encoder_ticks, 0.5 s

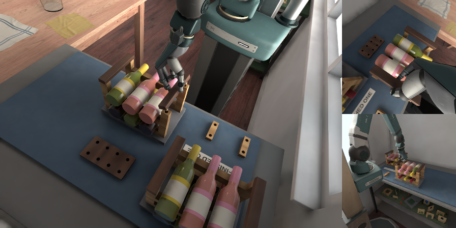R joints 0 16 133 21 88, 456 34 1004, 12 60 -79, 14 -80 -59, 12, tips 16 28 124, 15 66 126, 7 44 65. Torso joints 718. Base. Camera 815 226 1427, -53 -27 -81, -61 78 13
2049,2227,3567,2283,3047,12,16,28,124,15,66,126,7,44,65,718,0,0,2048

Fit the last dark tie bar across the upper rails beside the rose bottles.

2048,2248,3563,2266,3034,0,16,34,123,16,58,124,7,44,65,718,0,0,2048
